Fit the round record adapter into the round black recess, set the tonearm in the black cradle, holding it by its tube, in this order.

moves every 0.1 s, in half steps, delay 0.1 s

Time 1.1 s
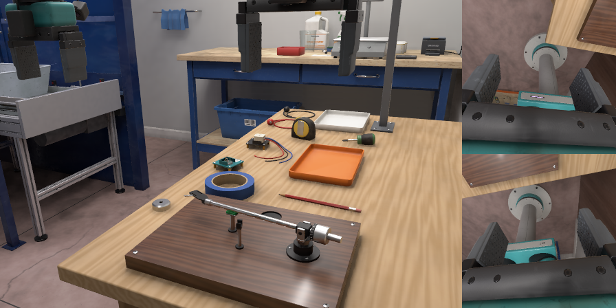C520 R517516358499600500591501458094 L427524408500600500591500459094

hold
R496506507500498500500 L490498501
R487516518500492500495 L476496501
R475530534500486500500 L453492503
R463542548500482500495 L432486503
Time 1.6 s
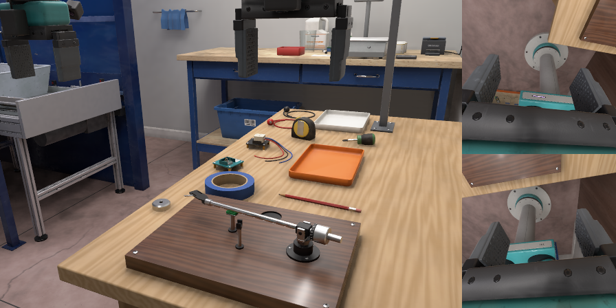C520 R515518361499600500592501462089 L423523408500600500591500459094

R454552559500478500500 L419484504
R451558565500474500496 L418484503
R449560569500472500500 L425488504
R449558566500474500495 L440488503
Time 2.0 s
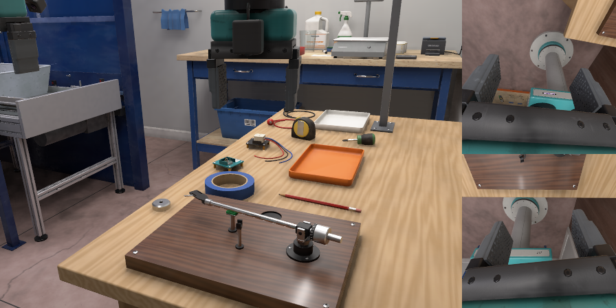C520 R504530374499600500598501478080 L406520409500600500591499459094

R448560567500474500500 L456492503
R449558566500474500496 L473494500
R451558568501474499500 L486498502
R449560569503474500496
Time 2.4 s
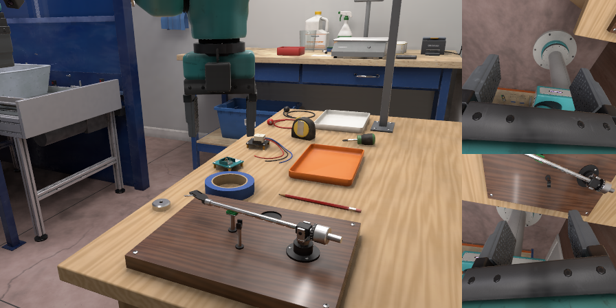C520 R493543389500600499600500499071 L397518409500600500591499459094

R451560568501474501500 L500500500
R448560567500472500495
R448560567500474500500
R449558566500474500497
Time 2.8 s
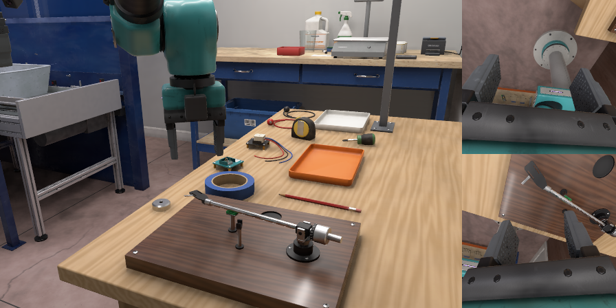C520 R482556404500600499598500519062 L397518409500600500591500459094

R449562569501474499500
R451560565503474500497
R452564563500476500500
R457564559500480500500
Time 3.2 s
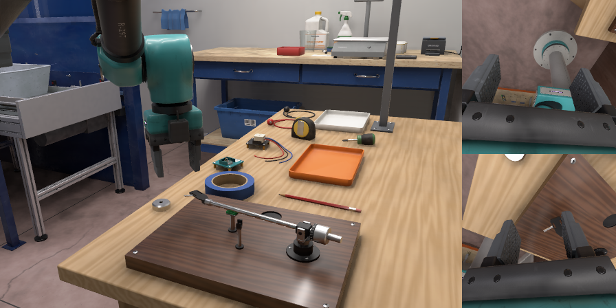C520 R471570419500600500592500538056 L397518409500600500591500459094

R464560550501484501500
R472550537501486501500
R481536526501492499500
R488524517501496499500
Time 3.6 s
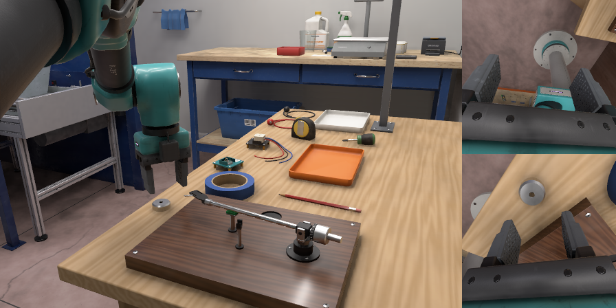C520 R464582428500600499587501549056 L397518409500600500591500459094

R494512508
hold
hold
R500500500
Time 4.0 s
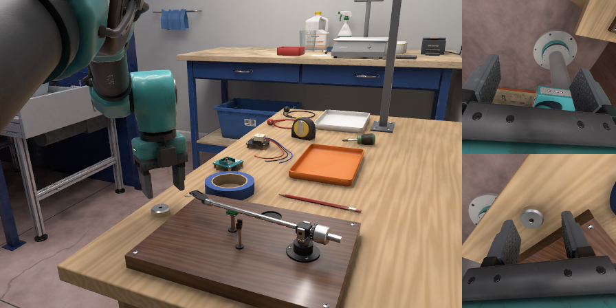C520 R462585430500600500587500550056 L397518409500600500591500459094

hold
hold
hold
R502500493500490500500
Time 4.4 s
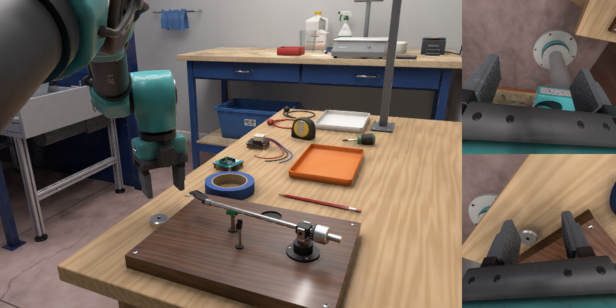C520 R462585430500600500587500550056 L397518409500600500591500459094

R503500483500478500500
R507500469500466500500
R507498461500458500500
R507500455499452501500
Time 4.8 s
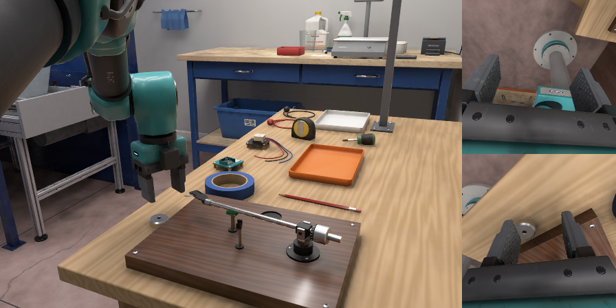C520 R463585425500600500575500566056 L397518409500600500591500459094

R509500456499452501500
R507500463500460500500
R505500470500468500500
R504500480500478500500
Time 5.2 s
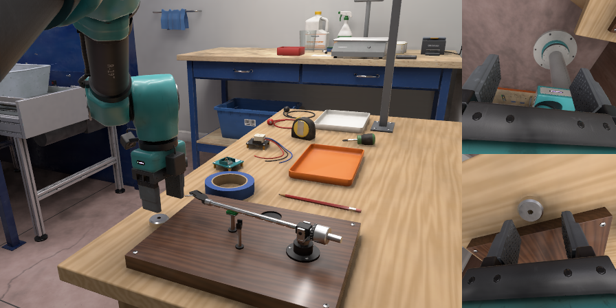C520 R465585416500600500550500587056 L397518409500600500591500459094

R503500489499486499500
hold
hold
R489512502500500500493
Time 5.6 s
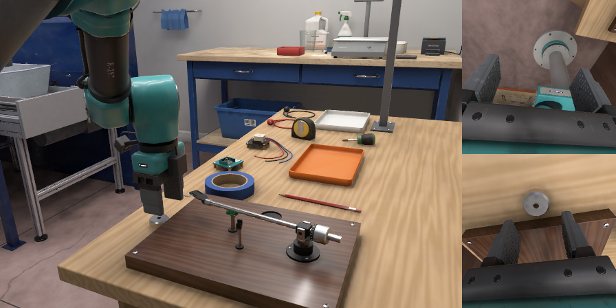C520 R465585414500600500542500591056 L397518409500600500591500459094

R481524506500500500490
R483532505
R490534504
R496528501
